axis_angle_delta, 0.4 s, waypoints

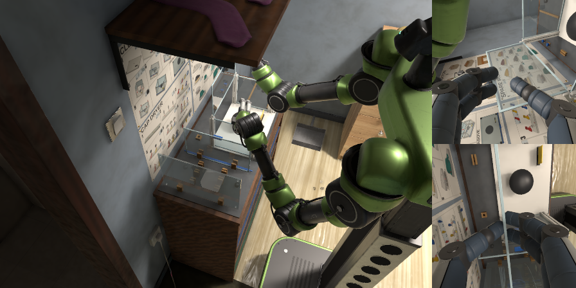R 661 -428 1209, -7 -6 -100, -100 1 7, 0, tips 0 -6 145, 12 7 146, -12 8 146. L 506 -239 1189, 29 -94 -17, 23 25 -94, 15, tips 0 16 145, 12 -15 146, -12 -15 146. Base. Camera 253 710 2105, 23 -60 -76, -93 -36 0

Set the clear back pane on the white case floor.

right position: 0.0 -0.3 -0.6; rotation: 1.00 -0.03 0.03 0.9; thumb: 0.0 1.9 -0.9; index: 0.0 -2.3 -1.3; middle: 0.0 -1.8 -1.0
left position: 0.0 0.0 0.0; gripper: 1.4; index: 0.0 0.0 0.0; middle: 0.0 0.1 0.0
base: 0.0 0.0 0.0
